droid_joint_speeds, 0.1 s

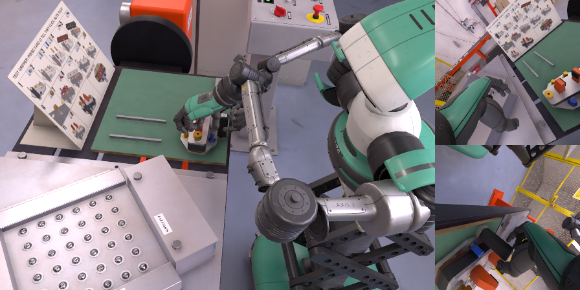R joints 113 120 -123 143 112 -31 -143, 389 -249 97, 91 16 -37, -28 91 -31, 29, tips 16 16 124, 15 77 125, 6 43 78, -10 40 66, -22 39 59. L joints 106 12 -81 101 61 -91 75, 479 -104 207, -1 1 -100, -98 19 1, 60, tips 15 -9 125, 24 -84 126, 6 -84 125, -10 -40 66, -21 -39 59. Torso joints 201. Base. Camera 556 648 951, -12 -68 -73, -99 9 7

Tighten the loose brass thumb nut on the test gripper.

[0.02, -0.26, 0.63, -0.17, 0.30, -0.73, 0.85, 0.72, 0.000, 0.000, 0.000, 0.000, 0.000, 0.000, 0.004, 0.002, -0.010, 0.000, 0.000, 0.000, 0.000, 0.000, 0.000, 0.00, -0.01, 0.00, -0.01, 0.00, 0.00, 0.00, 0.38, 0.000, 0.000, 0.000, 0.000, 0.000, 0.000, 0.000, 0.000, 0.000, 0.000, 0.000, 0.000, 0.000, 0.000, 0.000, 0.000, 0.000, 0.000, 0.00]
